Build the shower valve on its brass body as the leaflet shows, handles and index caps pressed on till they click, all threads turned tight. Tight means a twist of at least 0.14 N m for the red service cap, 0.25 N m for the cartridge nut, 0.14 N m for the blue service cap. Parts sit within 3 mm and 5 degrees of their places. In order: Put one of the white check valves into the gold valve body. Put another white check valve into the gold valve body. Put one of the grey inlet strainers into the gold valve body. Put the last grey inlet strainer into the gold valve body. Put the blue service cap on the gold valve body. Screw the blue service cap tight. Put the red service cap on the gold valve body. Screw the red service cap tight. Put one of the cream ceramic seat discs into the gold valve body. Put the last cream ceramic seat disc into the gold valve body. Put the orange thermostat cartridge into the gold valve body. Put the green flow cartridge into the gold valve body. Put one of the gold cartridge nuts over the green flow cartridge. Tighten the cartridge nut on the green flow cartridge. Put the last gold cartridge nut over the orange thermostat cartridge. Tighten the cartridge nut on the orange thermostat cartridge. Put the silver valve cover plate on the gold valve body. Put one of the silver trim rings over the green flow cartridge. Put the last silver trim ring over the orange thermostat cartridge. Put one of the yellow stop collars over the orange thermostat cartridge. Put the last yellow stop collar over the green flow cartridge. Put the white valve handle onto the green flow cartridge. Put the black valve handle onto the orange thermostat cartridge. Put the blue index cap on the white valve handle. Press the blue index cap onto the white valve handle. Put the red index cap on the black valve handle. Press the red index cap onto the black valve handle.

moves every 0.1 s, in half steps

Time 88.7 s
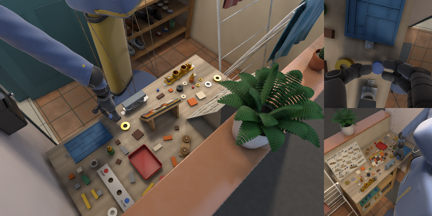C556 R434741397500600500423500564022t500475659i515519660m485520660e368568389

R532402532500446500500
R555414549500424500500
R574440563500412498500e511516491
R587470573502408500500e526554474
R591488576502408500500e542580465
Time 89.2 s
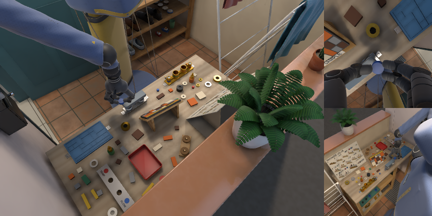C556 R451725412501600500400501497022t500475659i515519660m485520660e368567389

R591500578500408500500
R593504580500406500500
R593506582502406500500
R591506580502408500500
R587504579500412500500
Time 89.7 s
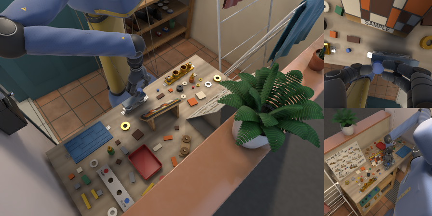C556 R476726433501600502437502422022t500475659i515519660m485520660e387596379

R585504577500412500500
R587504575502414500500
R585506575502416500500e614598497
R572504564500428500500
R553502549500444500500
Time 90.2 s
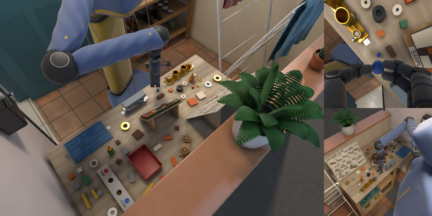C556 R497728450500600503506503400022t500475659i515519660m485520660e416624377

R541502539500456500500e568524502
R538502538500460500500e572504497
R549502541500454500500e584500499
R557506550500442500500e603502505
R557510552500444502500e603500505
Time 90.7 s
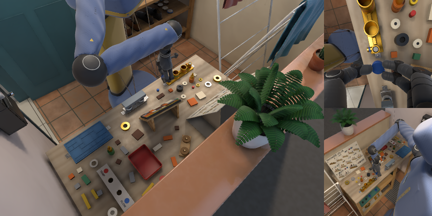C556 R510729461499600503550503413022t500475659i515519660m485520660e440628378

R549512545500458502500e587496506
R534512532500476500500e559494506
R517512519e526492500
R505510510500498500500e508492497
R500506504e502486496
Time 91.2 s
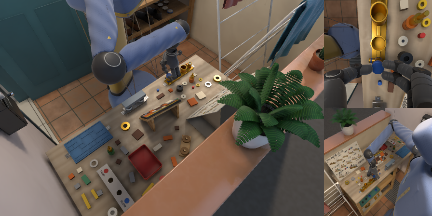C556 R516733467498600502563503422022t500475659i515519660m485520660e456627380

Re498488496
hold
hold
hold
R500498504
R502500506502500498500e494488496
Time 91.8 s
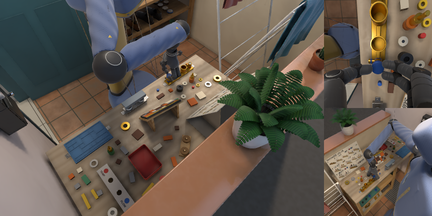C556 R516734467498600503563504422022t500475659i515519660m485520660e457626380

R502502506e496482494
R500502502e500480496
R498504502e500486498
R498508502e498494500
R500510502e494498498
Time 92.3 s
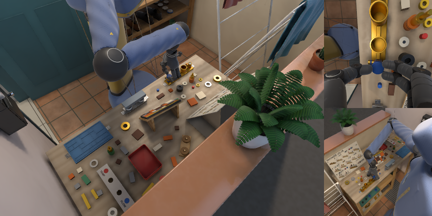C556 R517736467498600503563504422022t500475659i515519660m485520660e459623379

R500510502e494498498
R500506504e496500500
R500496502e490502499
Re490502499
R500498504
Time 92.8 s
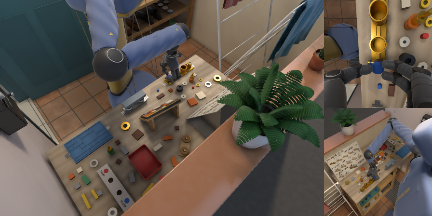C556 R517736467498600503563504422022t500475659i515519660m485520660e459623379

hold
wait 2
R500498504500540500500t500507497i500494497m500494498
R500498504500580500500t500509496i500492497m500493498
R498498504498598500500m500493497
R498498504498600500500i500492496e484502497
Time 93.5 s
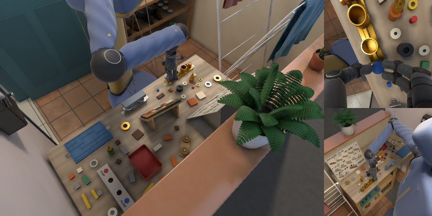C556 R516736467500600504521504402021t500476659i515519660m485520661e457623379

R498500504500600500500
R498500504500598500500
R498500506500596500500
R498500506500596500500e492502501
R498500506500596500500
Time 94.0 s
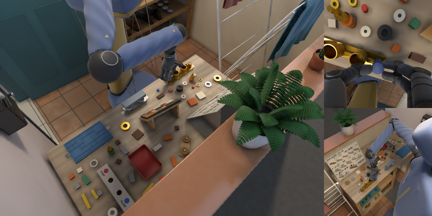C556 R516736467503600503437504422021t500476659i515519660m485520661e454624379

R498500506500594502500
R499500508500594502500
R499500508500592500500e502504504
R499500508498590500500
R501500508498592500500
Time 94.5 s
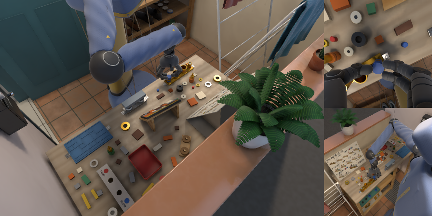C556 R516736467504600501400504496021t500476659i515519660m485520661e456625379

R501500508500592500500
R501500508500592500500
R501500508500594500500e512502505
R503500510500592502500
R503498508500592502500
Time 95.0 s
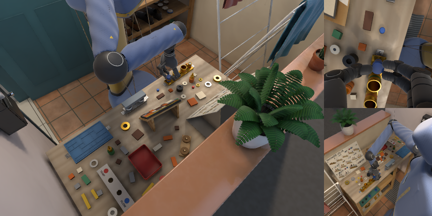C556 R516736467503600498431503572021t500476659i515519660m485520661e459627380

R503498508500594500500
R505498508498594500500
R505498508500596500500
R504498506500594500500e504498502
R504498506500596500500
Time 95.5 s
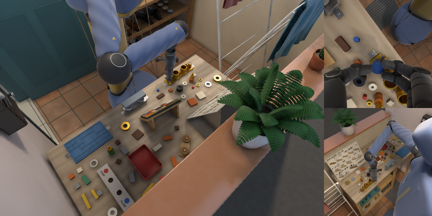C556 R516736467500600497510503599021t500475659i515518660m485519661e461629381

R504498506500598500500
R504498504500600500500
R504498504500598500500
R504498504500600500500e490498497
R504498502500602500500
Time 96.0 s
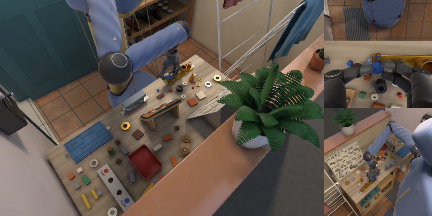C556 R516737468497600499584503554021t500475659i515518660m485519660e461629382

R502498502500602500500
R502498502500604500500
R502498502500604500500e480496495
R500498502498602500500
R500498502498572498500
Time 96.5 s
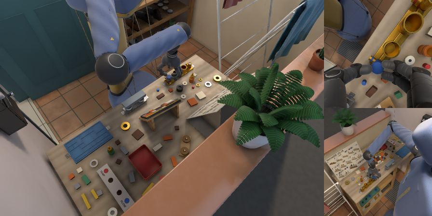C556 R517737467496600502593504464021t500475659i515518660m485519660e459629381

R500498504500530498500
hold
hold
R498498504498498496500t500506497i500496498m500496498e494490496
R496498506496500494500t500501500i500499500m500499500e498486496
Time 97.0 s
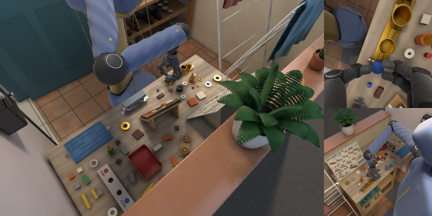C556 R517737467498600502588503452021t500475659i515518660m485519661e457629381

R498496506496500494500t500499500i500501500m500501500e500486496
R498496504498492498500t500497500i500503500m500503500e500484494
R498494504500458500500t500495500i500504500m500504500
R498492504500424500500t500495500i500507500m500506500
R498494502500406500500t500499500e492492495
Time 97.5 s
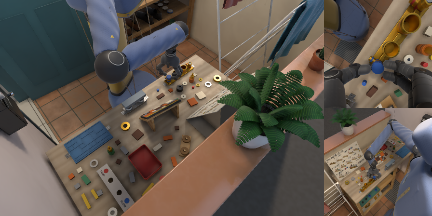C556 R516736468500600500598500479030t500471659i515522660m485524661e459626380

R498496502502402500500m500503499
R500498502502400500500t500502500m500501499
R500498502500400500500e496494496
R500498502500402498500
R500496502500402498500
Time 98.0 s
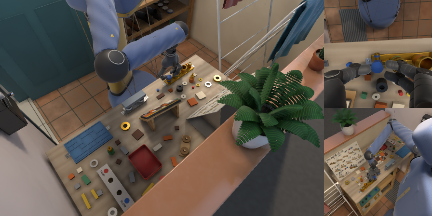C556 R517736468500600501577499564032t500472659i515526660m485526660e459625380

R498498502500400500500e496492496
R498498502500402500500
R500498502500402500500
R498496502500402500500
R500496502500402500500e496492496
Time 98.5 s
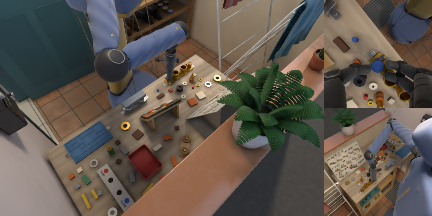C556 R517736467500600501496499600032t500472659i515526660m485526660e460624380

R500498502500402500500
R500498502500402498500
R498498504500402498500e492494497
R498496504500400500500
R500496504500400500500
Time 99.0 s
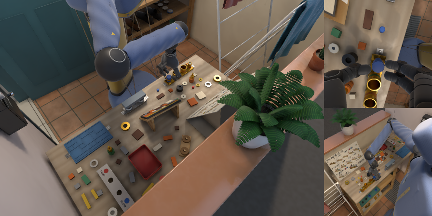C556 R517736467500600500418500558032t500472659i515526660m485526660e461623380

R500498504500402500500e494494494
R498498502500402500500
R498498502500402500500
R498498504500402500500
R500498504502402500500e494492496
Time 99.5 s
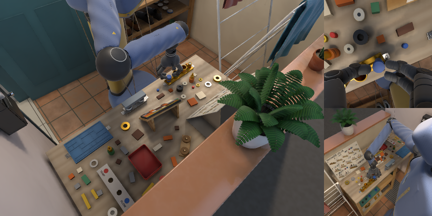C556 R517736467500600500404500472032t500472659i515526660m485526660e461622380

R500496502502400500500
R498496502500400498500
R498496504500402498500e494492496
R498498502500402500500
R500498502500402500500
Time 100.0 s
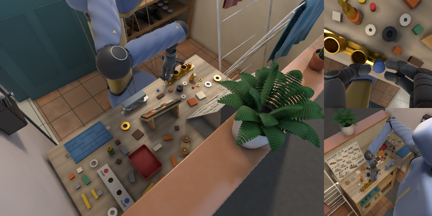C556 R517736468500600500464500407032t500472659i515526660m485526660e462620380

R498498502500402500500
R498496502500400500500e494494496
R498498502502402500500
R498498504502404500500t500503500i500497500m500498500
R498500504500434500500t500505500i500495500m500495500e498490496
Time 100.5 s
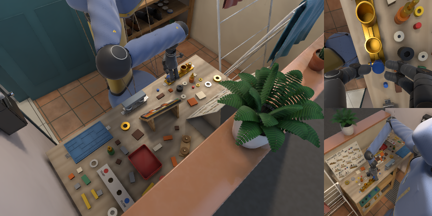C556 R516736468500600501551501414031t500473659i515526660m485526660e462620379

R500504504t500505500i500495500e504484496
R500504502500496500500i500495500m500495500e502484498
R498502502500504500500t500499500i500495500m500499500e498486496
R498500502500534500500t500499499i500499499e496490496
R498500502500572500500t500502498i500498498m500496498
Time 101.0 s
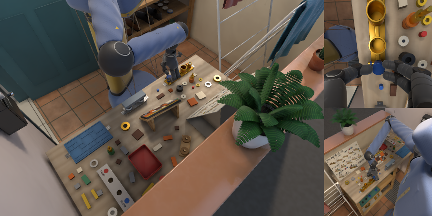C556 R517737468500600501553500416023t500476658i515519660m485523661e465616379

R498500502500594500500t500506497i500497498m500493497
R498498502498600500500t500507497i500496498
R496498504498600500500t500507498i500494498m500491497e494502498
R496498504500600500500m500491496
R496498504500600500500t500507497m500490496
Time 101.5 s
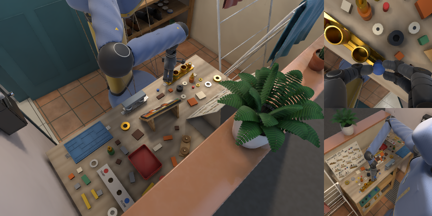C556 R517737467500600501468501405022t500478658i515520660m485523661e464617379

R496498504500600500500t500507497i500493497
R496500506500600500500e492504501
R497500508500598502500
R497498508500600502500
R497498508498600500500
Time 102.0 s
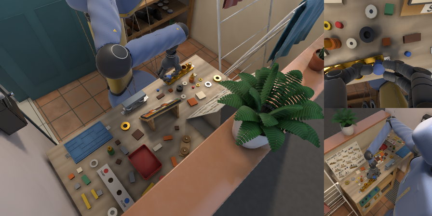C556 R517737466500600501406500466021t500478658i515520660m485523661e462619379

R497500510498600500500e498504500
R499500510500600500500
R499500512500600500500
R501498512500600500500
R501500512500600500500e496504500
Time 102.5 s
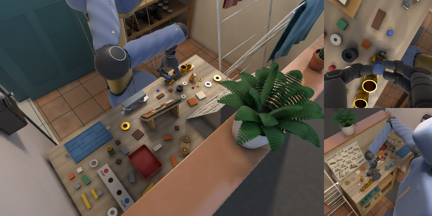C556 R516737466501600501416500554021t500477658i515519660m485523661e461620379

R503500512500600502500
R505498510500600502500
R505498510500598500500
R507500510498600500500e498504498
R506500508500602500500e500500502
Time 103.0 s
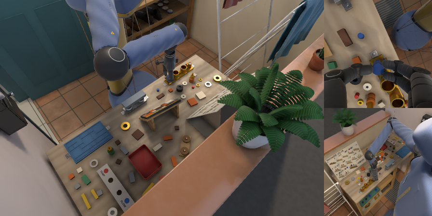C556 R515737467500600500490500600021t500476658i515518660m485522661e461621379

R508498507500600500500
R506498506500600500500
R506500504500600500500
R506500504500600500500
R506498504500600500500e492500499
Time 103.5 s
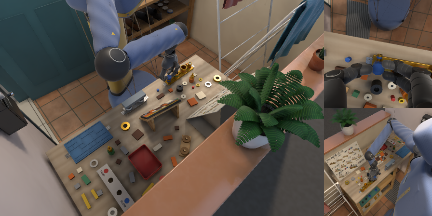C556 R516737468500600500573500568021t500476658i515518660m485522661e460623380

R506500502500600500500
R504500502500600500500
R504498500500600500500e486502497
R502500500500600500500
R502500500498600500500
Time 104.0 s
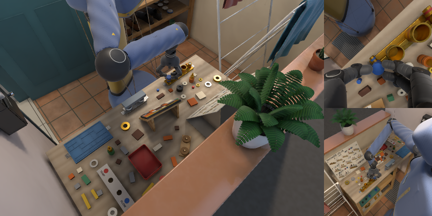C556 R516737468500600501599500484021t500476658i515518660m485522661e460624380

R500500500498574500500
R500500500500536498500
R500498500500510498500
hold
hold
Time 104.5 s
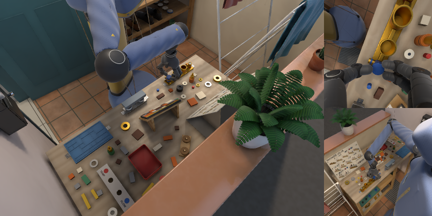C556 R516737468500600501588500452021t500476658i515518660m485522661e460625380

Rm500492496e496492498
Rt500504499i500498499m500496499
R498496500t500499500i500501500m500501500e500480496
R498494500t500498500i500502500m500502500e502476496
R498494500500492500500t500497500i500503500m500503500e500480496
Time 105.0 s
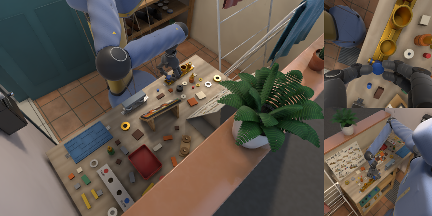C556 R516737468500600500588500452023t500475658i515519660m485522661e462621380

R498492502500460500500t500496500i500504500m500505500e498486496
R498492502500424500500t500498500i500506500m500503500e496490496
R500494504500406500500i500505500e496494496
R500496502500402500500
R500498502500402500500
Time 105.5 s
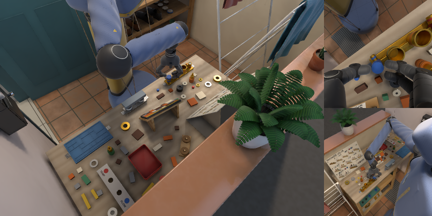C556 R516736467500600500599500514031t500472658i515525660m485526661e463619379

R500498502500402500500e494492494
R500498502500402500500
R498496502500402500500
R498498502502404500500e490494497
R498498502502402500500m500500499
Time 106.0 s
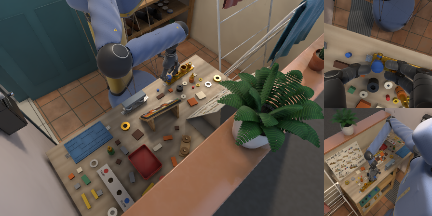C556 R516736467500600501550499587031t500472658i515526660m485526661e463618379

R500498502500402498500
R500496504500402498500e496494498
R500496504500402500500
R500498504500402500500
R498498502500404500500e496494498
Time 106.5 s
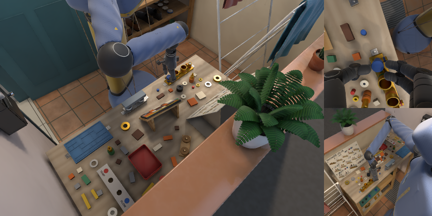C556 R517736467500600501463500593031t500472658i515526660m485526660e464617379

R498498502500402500500
R500496502500402498500
R498498504500402500500e494494494
R498498502500402500500
R500498502500404500500
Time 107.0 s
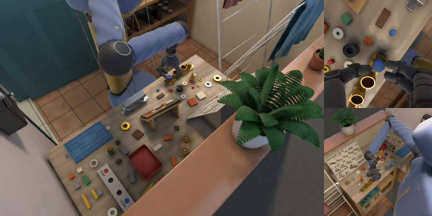C556 R517736467500600500404500529031t500472658i515526660m485526660e465616379

R500496502500402500500e494492494
R498496504500402500500
R498498504500402500500
R498498504502402500500e492490495
R500496502502402498500
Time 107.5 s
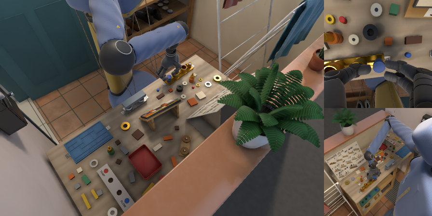C556 R517736468500600500418500442031t500472658i515526660m485526660e466614379

R498496502500404498500
R498498502500402500500
R498498502500402500500e496494498
R500498502500402500500
R500496504500402500500
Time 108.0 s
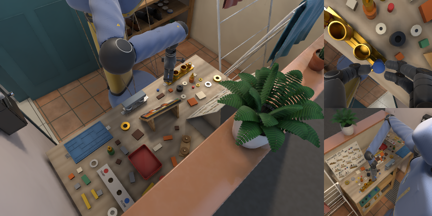C556 R517736468500600500494500400031t500472658i515526660m485526660e467613379

R498498502500404500500t500502500i500497499m500498500e494494496
R498500502502434500500t500505500i500495499m500495500
R498504502i500495500
R498504504500496500500i500495500m500495500
R498502504500502500500t500499500i500496500m500500501
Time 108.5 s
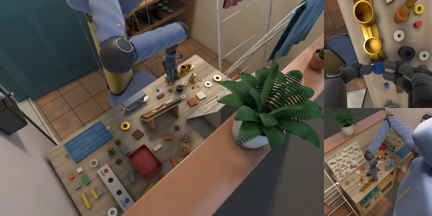C556 R516737468500600501541501409023t500477658i515521660m485522660e467613379

R500500504500532500500i500500499m500499500
R500500502498572500500t500502499i500498499m500496498e492502497
R498498502498592500500t500506497i500496498m500493497
R498498504498598500500t500507497i500495498
R498498504500600500500t500507497i500493497m500490496e488502497
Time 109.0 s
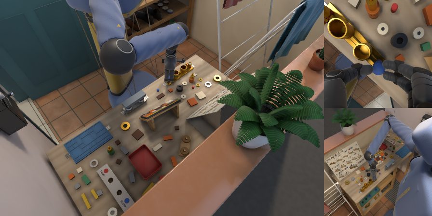C556 R517737467500600500482500402022t500477658i515520659m485523661e466614379

R498498504500600500500t500507497
R496498506500598500500
R496498506498598500500
R496498506498598500500e494504498
R497498508500600500500
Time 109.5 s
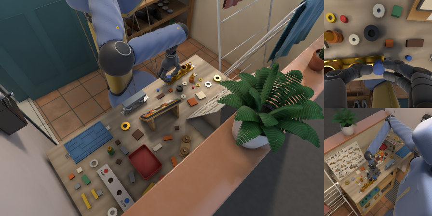C556 R517737467500600500412500453022t500477658i515520660m485523661e465615379

R499498508500598500500
R499498510500598500500
R499498510500600500500e494504500
R499498510500598500500e496500500
R501498510498598502500
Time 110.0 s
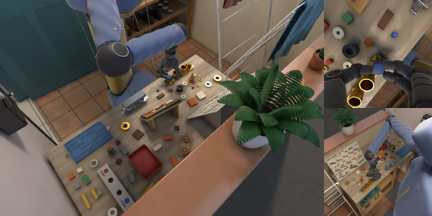C556 R516737466501600501409500540022t500477658i515519660m485523661e463616379

R503498510500600502500
R503498510500598500500
R503498510500598500500e496502500
R505498510498598500500
R506498508500598500500
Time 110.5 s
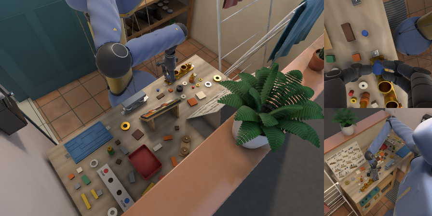C556 R516738467500600500475500597022t500476658i515518660m485522661e463618379

R506498508500598500500
R506498506500598500500e492504499
R506498506500598500500
R506498504500598500500
R506498504500598500500e492502499
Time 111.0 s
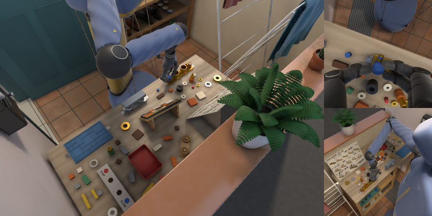C556 R516738467500600500561500579022t500476658i515518660m485522661e462620379

R504498504500598500500
R504498502500598500500
R504498502500600500500e488504499
R502498502500600500500
R502498502498598500500
